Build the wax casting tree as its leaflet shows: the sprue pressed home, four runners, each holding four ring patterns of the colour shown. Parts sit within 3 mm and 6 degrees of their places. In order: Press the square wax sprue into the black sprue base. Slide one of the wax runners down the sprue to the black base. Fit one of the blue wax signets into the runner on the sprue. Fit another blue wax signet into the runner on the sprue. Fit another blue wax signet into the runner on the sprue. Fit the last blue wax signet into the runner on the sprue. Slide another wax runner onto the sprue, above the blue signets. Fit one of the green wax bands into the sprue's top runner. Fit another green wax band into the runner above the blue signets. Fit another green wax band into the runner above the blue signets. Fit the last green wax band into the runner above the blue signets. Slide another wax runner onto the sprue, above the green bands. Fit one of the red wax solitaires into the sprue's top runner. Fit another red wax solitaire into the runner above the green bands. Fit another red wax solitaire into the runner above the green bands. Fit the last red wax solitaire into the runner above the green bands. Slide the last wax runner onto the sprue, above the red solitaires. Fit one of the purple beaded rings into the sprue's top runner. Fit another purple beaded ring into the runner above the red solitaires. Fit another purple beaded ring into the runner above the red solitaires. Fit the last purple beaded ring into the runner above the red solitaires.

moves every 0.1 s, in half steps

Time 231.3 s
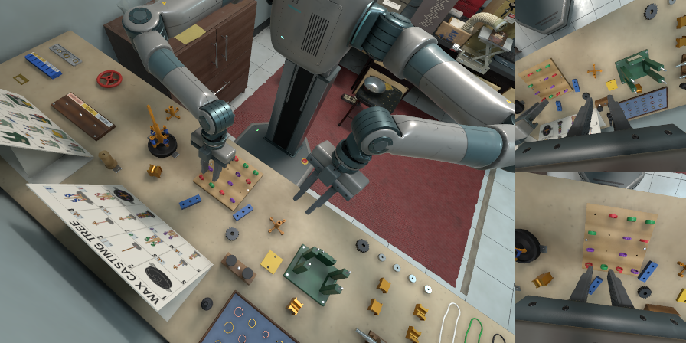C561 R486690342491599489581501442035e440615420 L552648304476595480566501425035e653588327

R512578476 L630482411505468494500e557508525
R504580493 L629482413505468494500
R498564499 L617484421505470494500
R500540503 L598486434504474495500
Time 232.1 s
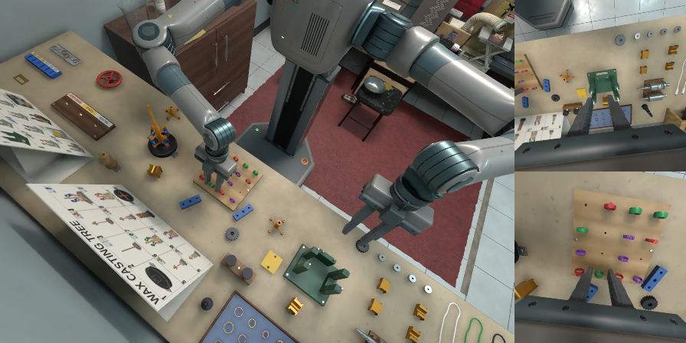C561 R487703340491599488581500442035e443623418 L579644285484597479581500442035e669590335

hold
hold
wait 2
R499500504 L498498506
L495498506
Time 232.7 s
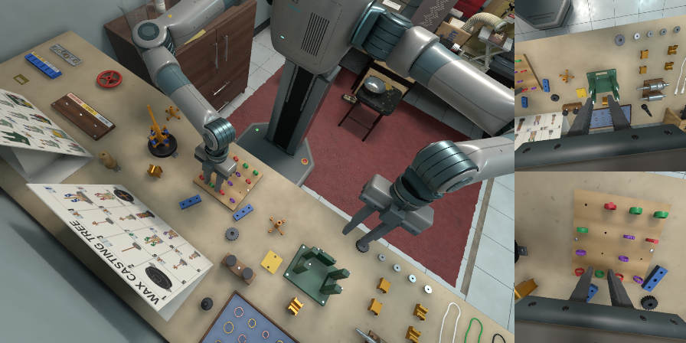C561 R487703340491599488581500442035e443623418 L579644285485597479581500442035e669590335

hold
R499500504
hold
hold
R499500504500500500465
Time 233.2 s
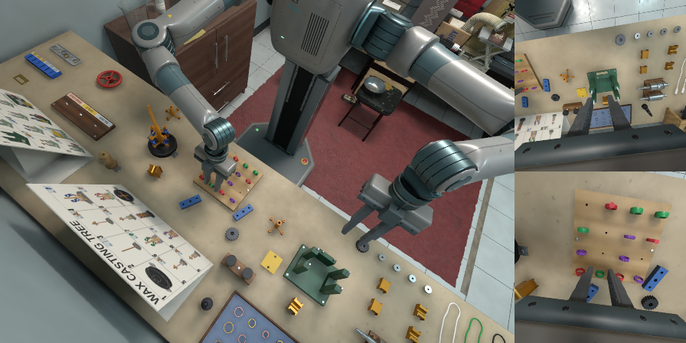C561 R486703340492599488581500442035e443623418 L578644285485597479581500442035e668590335

hold
hold
hold
R499496504
R499470504
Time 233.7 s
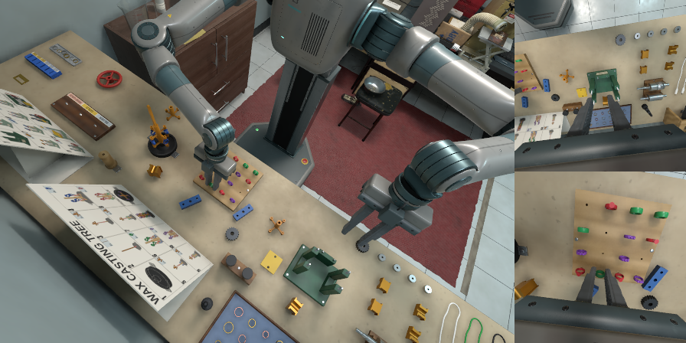C561 R486703340492599488581500442021e443623418 L578644285485597479581500442035e668590335

R498440506
R493414515
R484406531
R467418564
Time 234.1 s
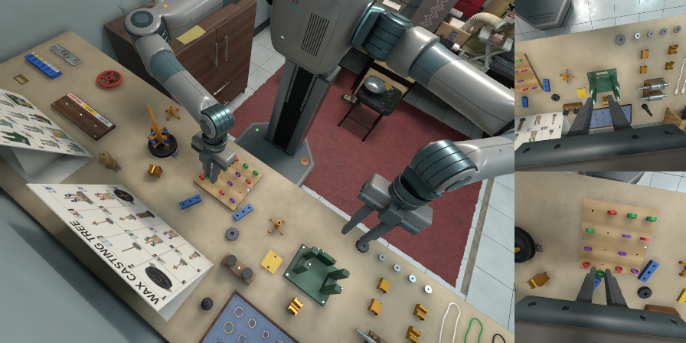C561 R485690342491599488581500442021e440617420 L578644285485597479581500442035e668590335

R446436598501500498500
R431450625500500497500
R420456637
R417458644
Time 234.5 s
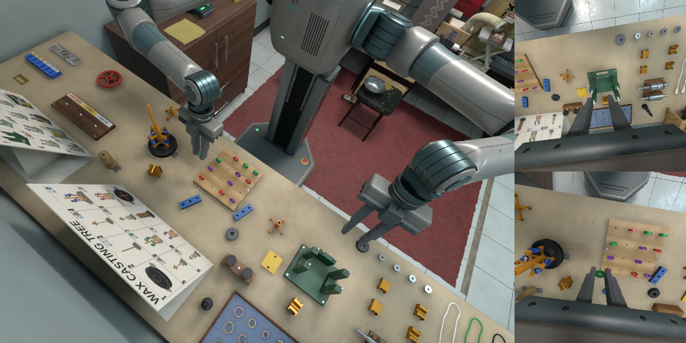C561 R474681361492599487581499442021e427611434 L578644285485597479581500442035e668590335

R412462643501500498500
R400468636501500498500
R390478624
R382490605500500497500
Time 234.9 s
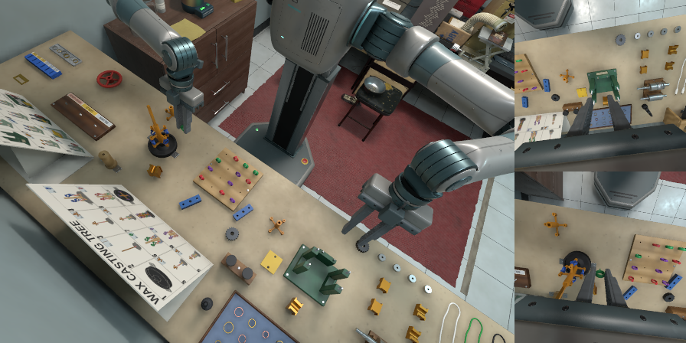C561 R458676381493599486581498442021e415608458 L578644285485597479581500442035e668590335

R383502582
R403514546
R426522516
R459518499
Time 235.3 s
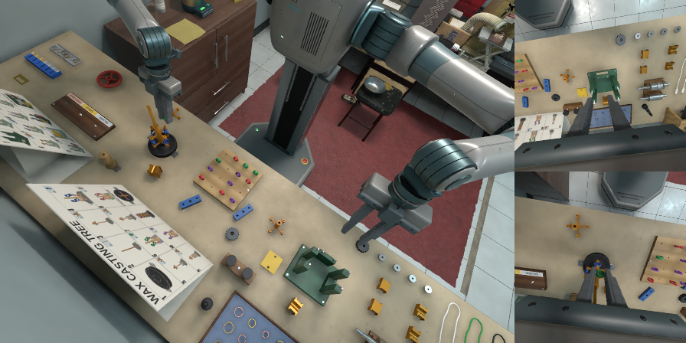C561 R444677389494599486581497442021e410609475 L578644285485596479581500442035e668590335

R480512496
hold
hold
hold
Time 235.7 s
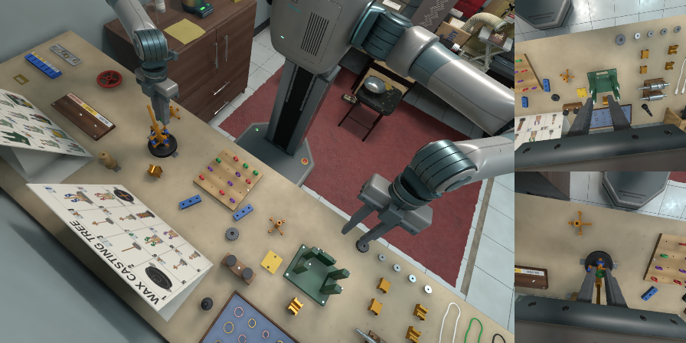C561 R441679388494599486581497442021e410609476 L578644285485597479581500442035e668590335

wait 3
R502502501
hold
hold
R502506501
R502512501
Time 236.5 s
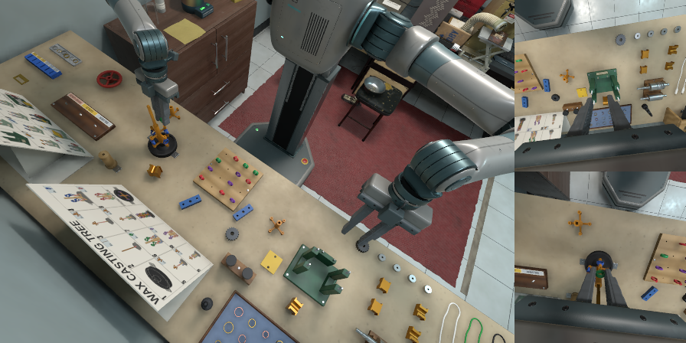C561 R441679388494599486581497442021e410609476 L578644285485597479581500442035e668590335

R503512503
R503510503
R503506503
R500506503
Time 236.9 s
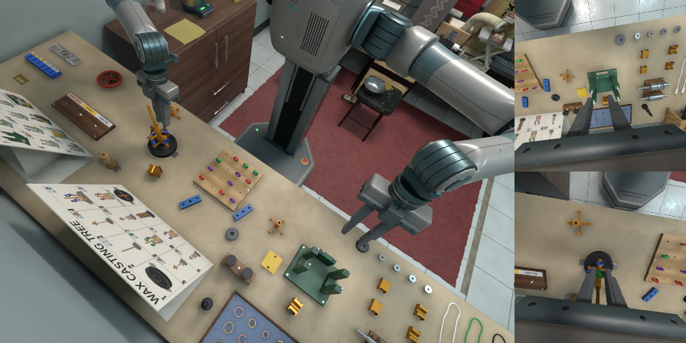C561 R441681388494599486581497442021e410610476 L578644285485597479581500442035e668590335

R500506503
R500506503
R500506503
R502508504e502502488
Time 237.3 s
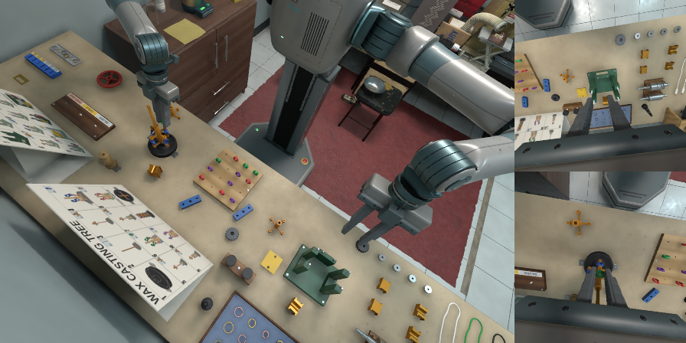C561 R441681388494599486581497442021e410611476 L578644285485597479581500442035e668590335

R502510504
R502510504
hold
hold
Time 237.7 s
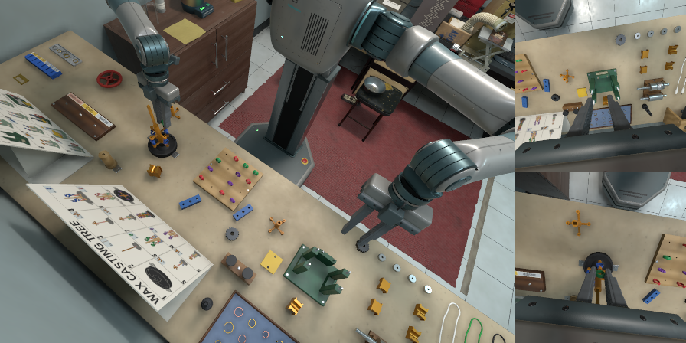C561 R441683388494599486581497442021e410610476 L578644285485597479581500442035e668590335

hold
hold
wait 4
R500502506500500500514
hold
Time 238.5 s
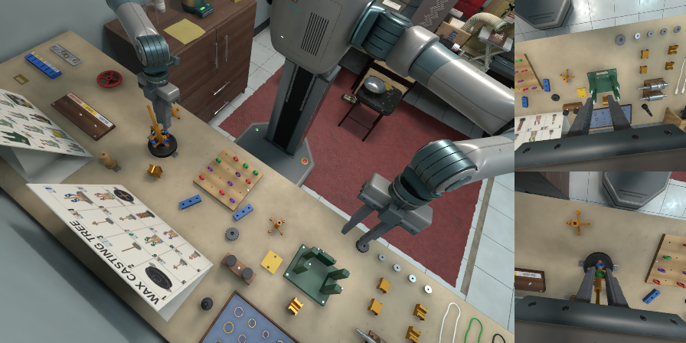C561 R441683388494599486581497442035e410610476 L578644285485597479581500442035e668590335

R500502503
hold
R508494512
R519480530
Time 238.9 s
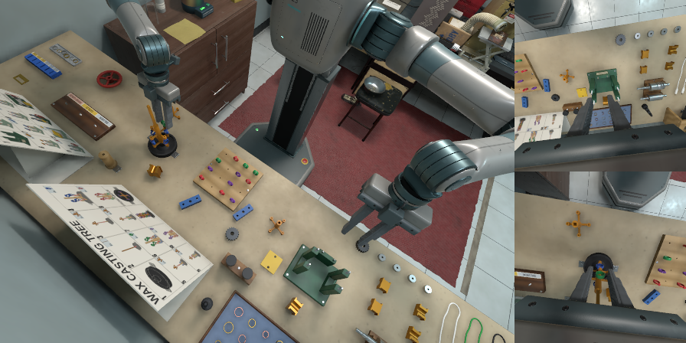C561 R442683389494599486581497442035e410610476 L578644285485597479581500442035e668590335

R534470537
R546466529
R567472502
R589478466502500501500
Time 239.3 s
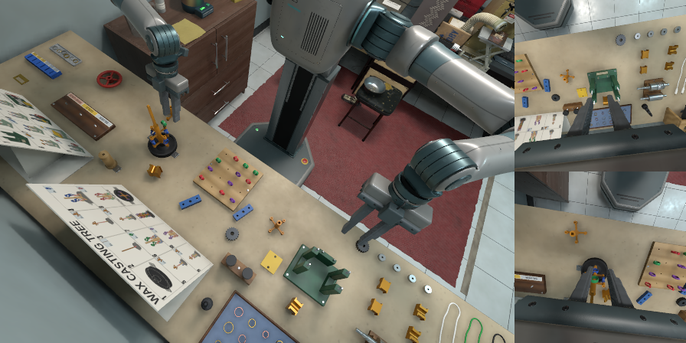C561 R450678392494599486581497442035e410608476 L578644285485596479581500442035e668590335

R612492435
R627506419503500503500
R636526414e566518333
R638542415e576528339
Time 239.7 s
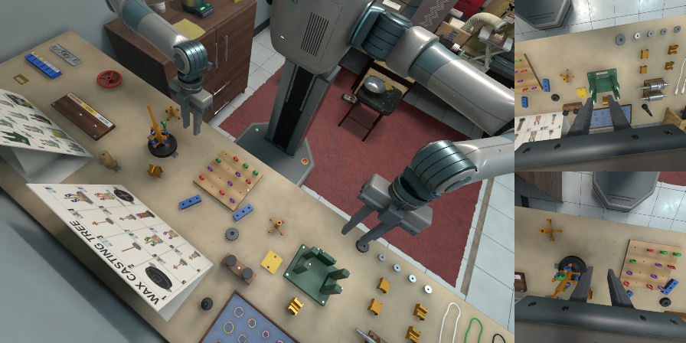C561 R469679379492599488581499442035e416609454 L578644285485597479581500442035e668590335

R633556421502500501500e582542354
R620566429e583552374
R596576445
R564586465
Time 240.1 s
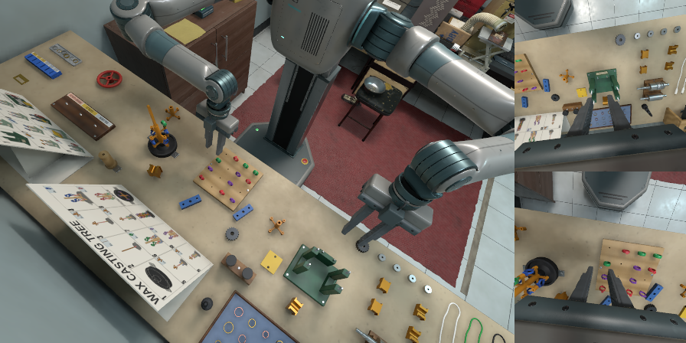C561 R488689367492599489581501442035e429615433 L578644285485597479581500442035e668590335

R534590484
R514586496
R503568503
R500542503
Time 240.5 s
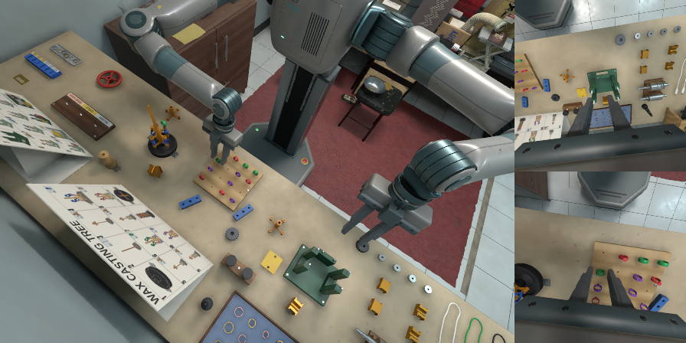C561 R490702366492599489581500442035e433624430 L578644285485597479581500442035e668590335

hold
hold
hold
hold
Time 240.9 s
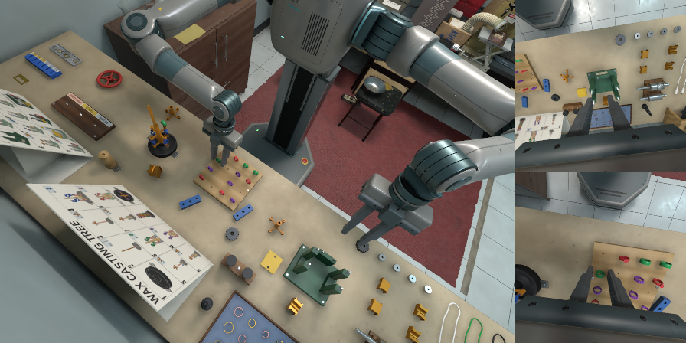C561 R490703366492599488581500442035e433625430 L578644285485597479581500442035e668590335

R500502503500500500465
hold
hold
hold
R502496504
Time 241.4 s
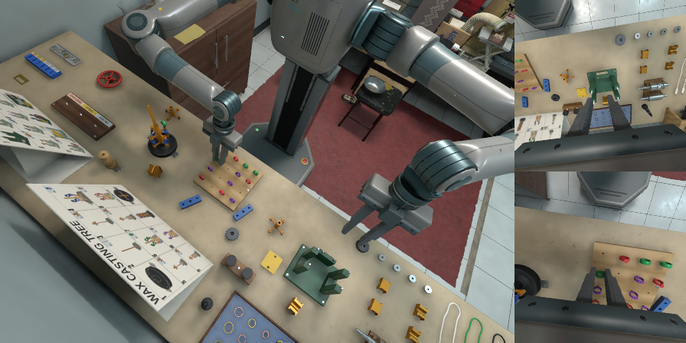C561 R490703365492599488581500442021e433625430 L578644285485597479581500442035e668590335

R502476504
R499450504
R495424503500506500500
R483410504500518500500
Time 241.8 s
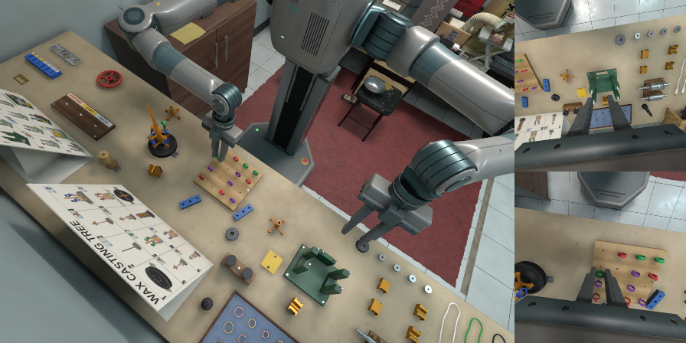C561 R490695366492599488580500441021e432622430 L578644285485597479581500442035e668590335

R462418505500542500500
R438432505500566500500
R417448505501590498500 L499500504
R404454505500602500500
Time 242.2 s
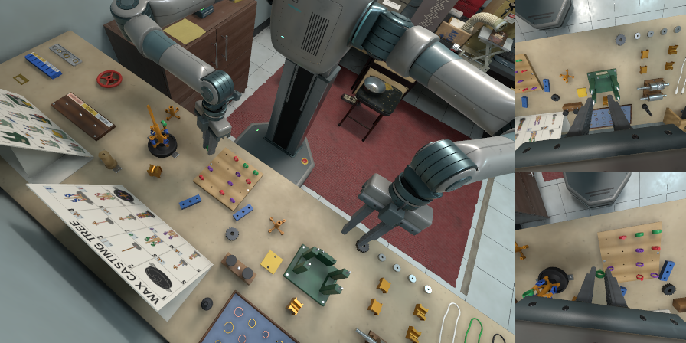C561 R480684366489599492554500416021e429615432 L578644285485597479581500442035e668590335

R398460505500610500500
R397462507500612500500
R395466516500614500500
R393470524502612501500
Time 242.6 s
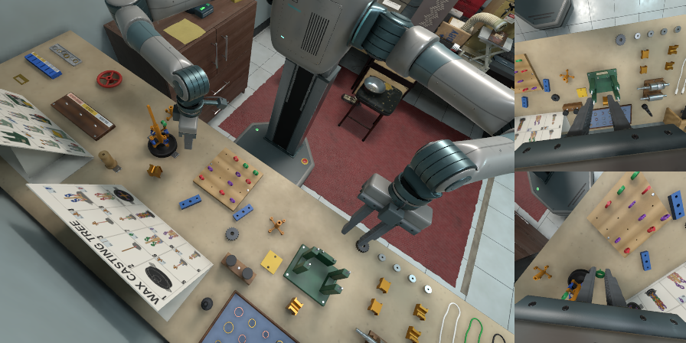C561 R466679366487599500502500400021e425613437 L578644285485597479581500442035e668590335

R390482540500608503500
R394494554500598503500
R408510559499572502500
R430520551500544500500
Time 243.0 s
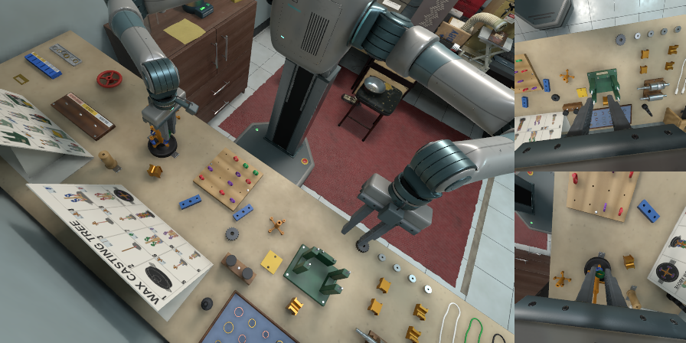C561 R447677374488599507447500415021e420612447 L578644285485597479581500442035e668590335

R457518535500522500500
R480512517
hold
hold
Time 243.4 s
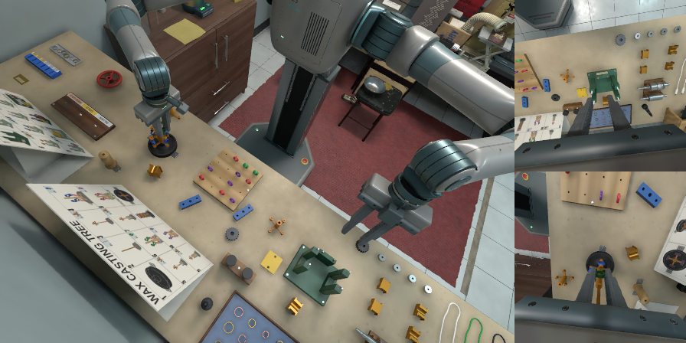C561 R443679377489599508442500419021e418613451 L578644285485597479581500442035e668590335

hold
hold
R500506503
R499510502
R499512502
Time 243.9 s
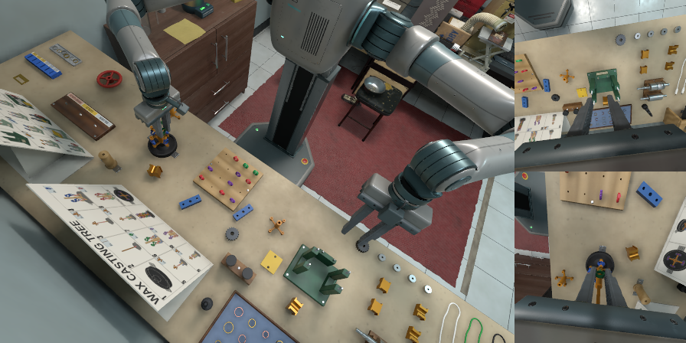C561 R443680377488599508442500419021e418614451 L578644285485597479581500442035e668590335

R499510502
R500508503
hold
R500506503
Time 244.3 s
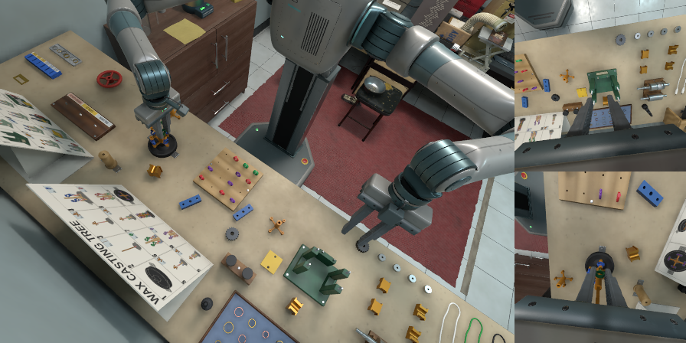C561 R443681377488599508442500419021e418614451 L578644285485597479581500442035e668590335

R500506503
R500508503
R502508504
R502510504
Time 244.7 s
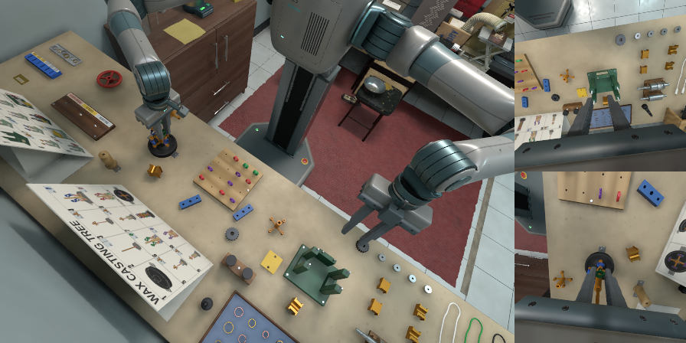C561 R443682377488599508442500419021e418615451 L578644285485597479581500442035e668590335

R502510504
hold
hold
hold
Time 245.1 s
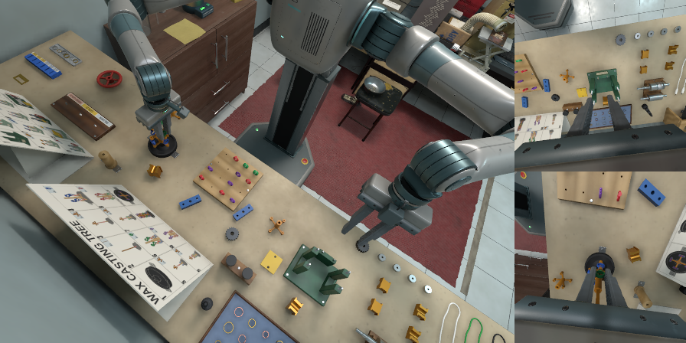C561 R443683377488599508442500419021e418616451 L578644285485597479581500442035e668590335

hold
R500502503500500500514
hold
hold
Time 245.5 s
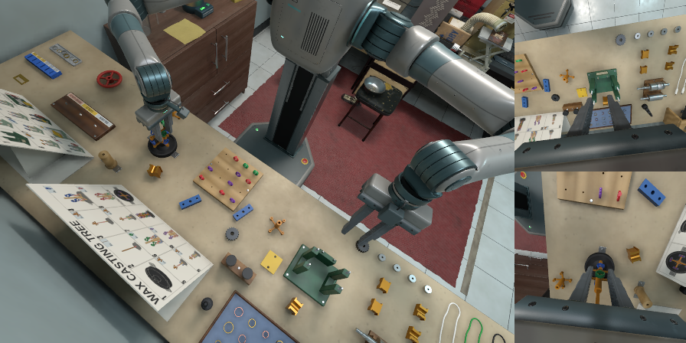C561 R443683377488599508442500419035e418616451 L578644285485597479581500442035e668590335

hold
R506496500
R522484490
R542470475
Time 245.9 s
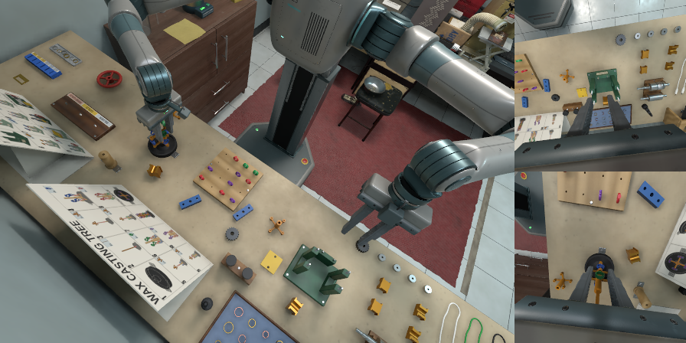C561 R445682376488599508442500419035e418615450 L578644285485597479581500442035e668590335

R566462459
R587462450500510500500e549482408
R615478451500536500500e557476402
R637498462500566500500e565486398
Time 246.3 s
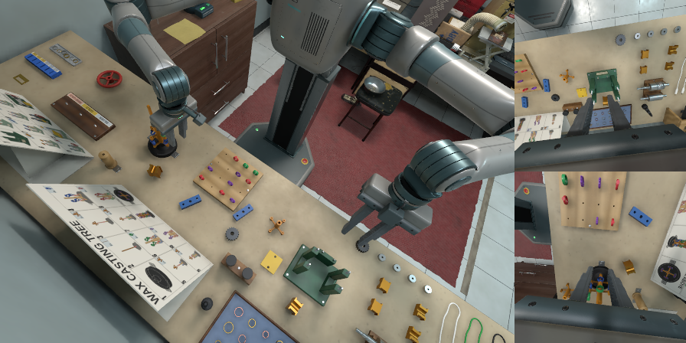C561 R459677368489599510434500425035e424612439 L578644285485597479581500442035e668590335

R650516475500594500500e570506402
R656528483498610499500
R659532488498620499500
R660534491498624499500
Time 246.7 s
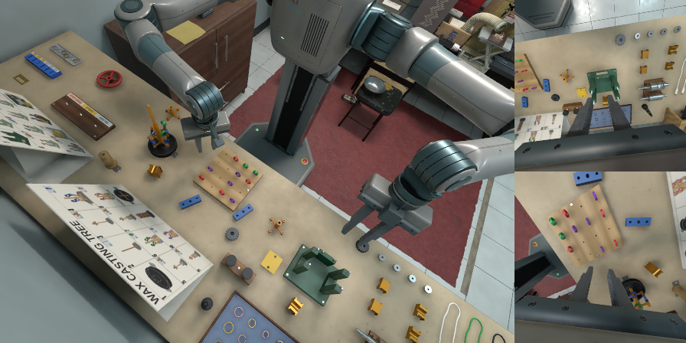C561 R484681364496599514403500475035e434613426 L578644285485597479581500442035e668591335

R660536491500624500500
R655538490500622500500
R641542491500612500500
R619552493498594499500
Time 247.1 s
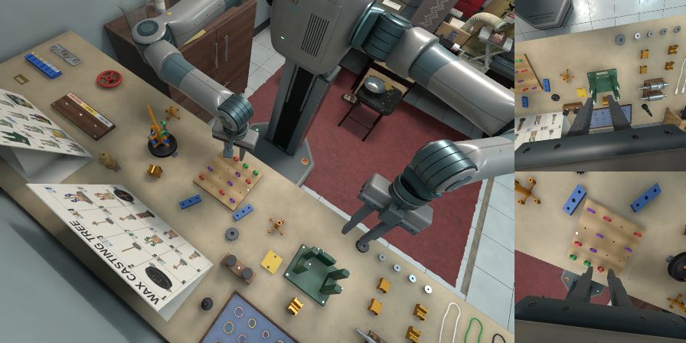C561 R508687362505599513408499539035e445621416 L578644285485597479581500442035e668590335

R579566496498564499500
R544580501498536499500
R519582503
R507572504
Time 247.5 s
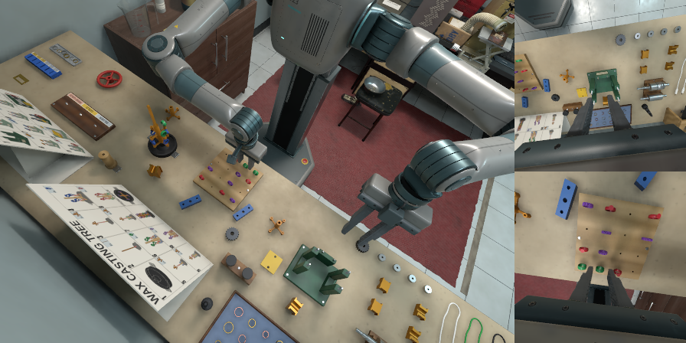C561 R515699361508599512418500558035e450630414 L578644285485597479581500442035e668590335

R503548503
hold
hold
hold
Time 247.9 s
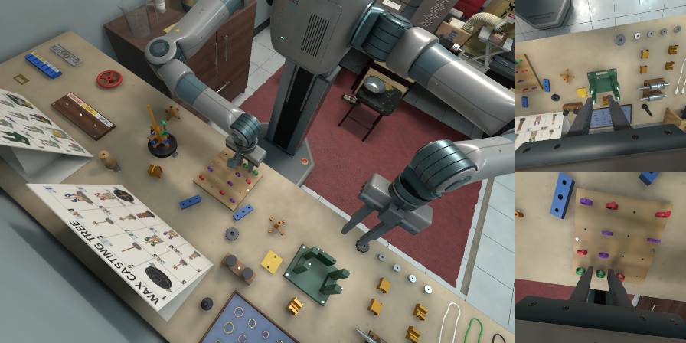C561 R516703361508599511418500558035e450633415 L578644285485597479581500442035e668590335

hold
R499502504500500500465
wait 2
R500500503
hold
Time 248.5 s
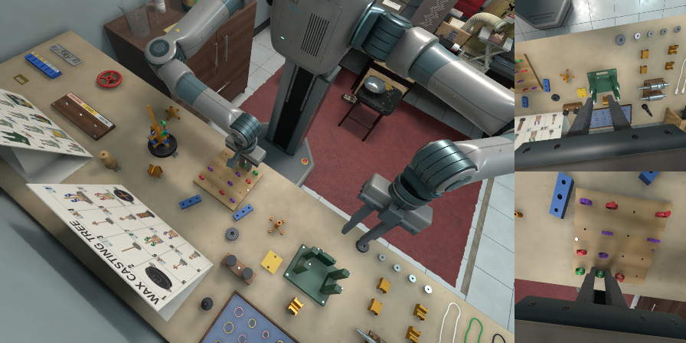C561 R515704361508599511418500558021e450633415 L578644285485597479581500442035e668590335

R500480503
R500452503
R495426503
R485412503
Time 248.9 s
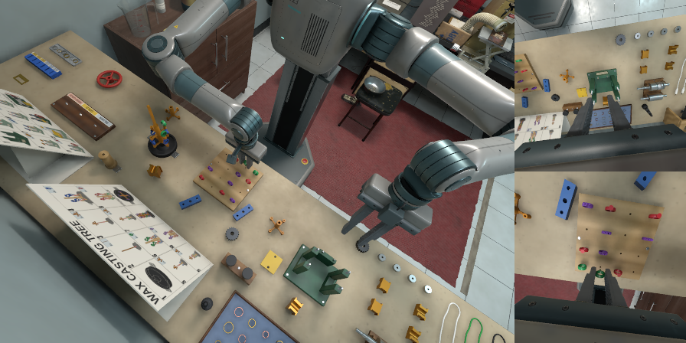C561 R515696361508599511418500558021e450630415 L578644285485597479581500442035e668590335

R452420501
R415436498
R381454498
R356464496
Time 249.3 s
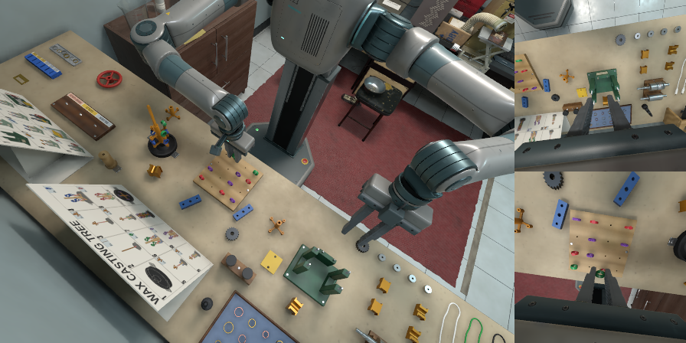C561 R502686361508599511418500558021e443623418 L578644285485597479581500442035e668590335

R346470496
R341472496
R341472496
R339472495
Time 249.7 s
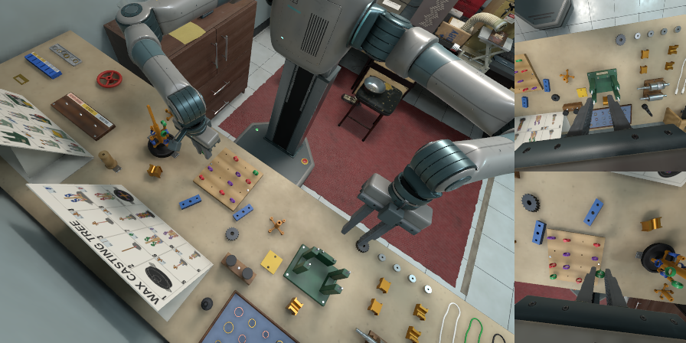C561 R476681359509599511418500558021e433618428 L578644285485597479581500442035e668591335

R338474496
R338474499497502500500
R342478516
R347484538
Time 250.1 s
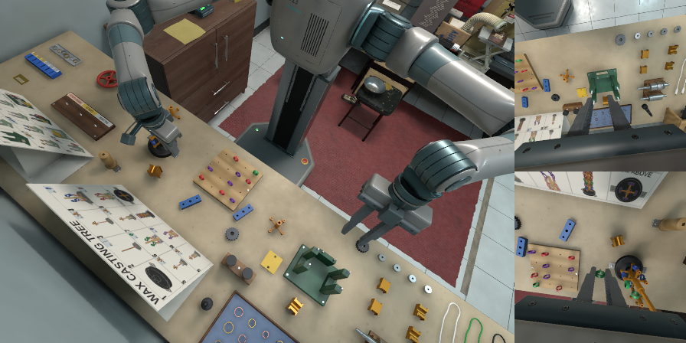C561 R451677359509599511419501558021e426614436 L578644285485597479581500442035e668591335

R363492562
R381500578
R419510580
R458520572
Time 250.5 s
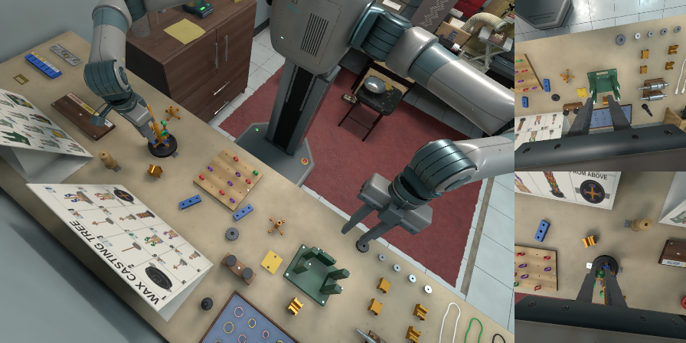C561 R433677370509599510419501559021e419613449 L578644285485597479581500442035e668591335

R486522551
R499516528
hold
hold
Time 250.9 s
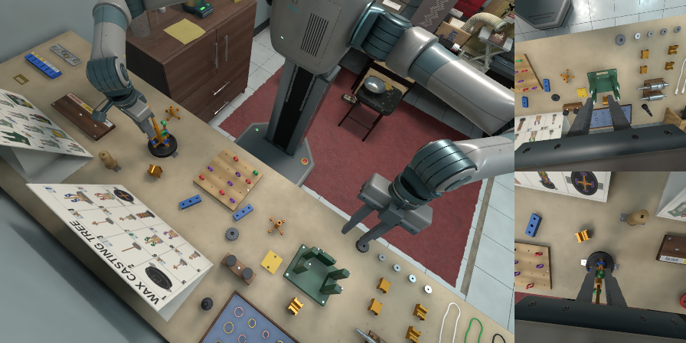C561 R432679375509599510419501559021e416614455 L578644285485597479581500442035e668591335

hold
R500506506502498501500
R500510506
R500512506
R500510503502500501500
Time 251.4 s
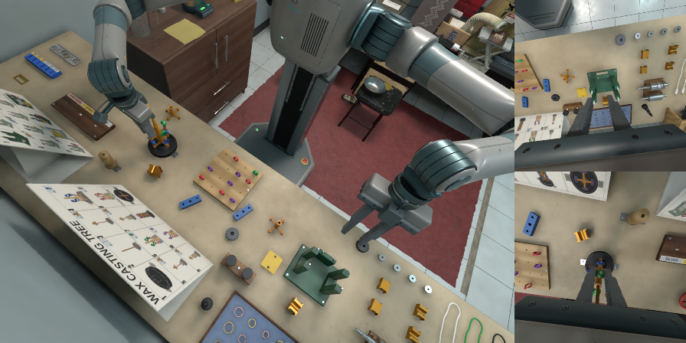C561 R432680375508599511418500558021e416615455 L578644285485597479581500442035e668591335

hold
R500506503
hold
R502506504
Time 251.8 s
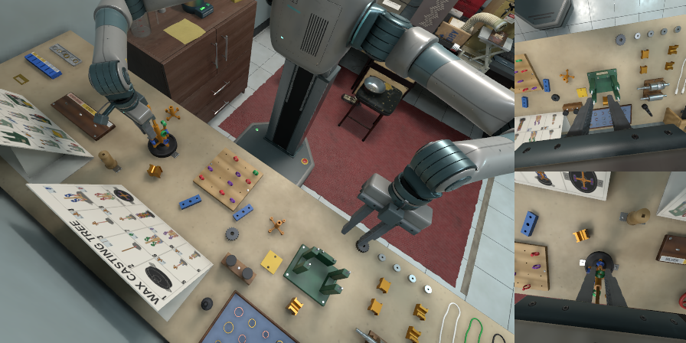C561 R432681375508599512419499558021e417615454 L578644285485597479581500442035e668591335

R500506503
R500508503
R502510501
R502510501
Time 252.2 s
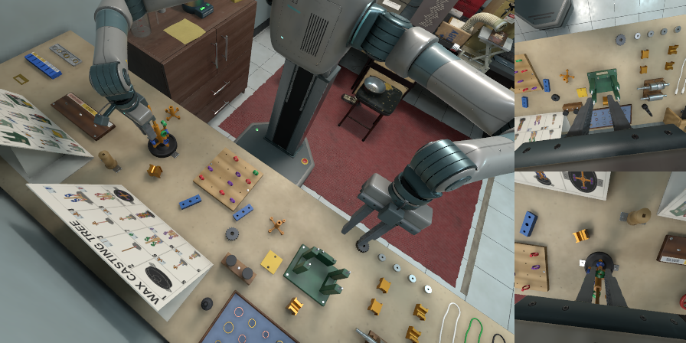C561 R432682375508599512419499558021e417615454 L578644285485597479581500442035e668591335

R500508503
R500506503
hold
hold
